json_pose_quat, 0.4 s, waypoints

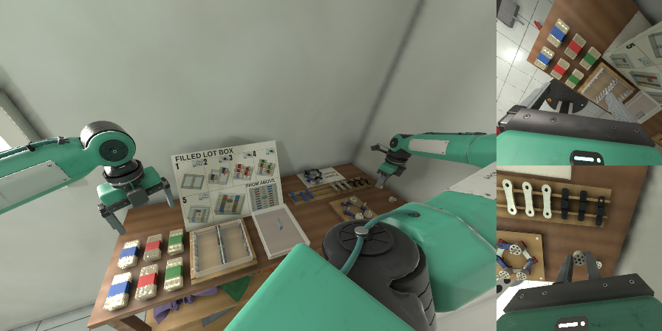R 115 -898 79, 0 -1 -100, -17 -98 1, 25. L 497 -64 235, 0 0 -100, 0 -100 0, 110. Base. Camera 117 -64 589, 59 -56 -58, -69 -73 0
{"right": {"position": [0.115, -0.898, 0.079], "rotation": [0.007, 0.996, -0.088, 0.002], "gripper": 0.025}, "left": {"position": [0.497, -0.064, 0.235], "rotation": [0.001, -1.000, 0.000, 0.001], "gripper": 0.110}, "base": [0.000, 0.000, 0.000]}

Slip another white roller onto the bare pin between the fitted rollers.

{"right": {"position": [0.122, -0.791, 0.078], "rotation": [0.001, 0.997, -0.082, 0.003], "gripper": 0.000}, "left": {"position": [0.497, -0.065, 0.235], "rotation": [0.000, -1.000, 0.000, 0.000]}, "base": [0.000, 0.000, 0.001]}
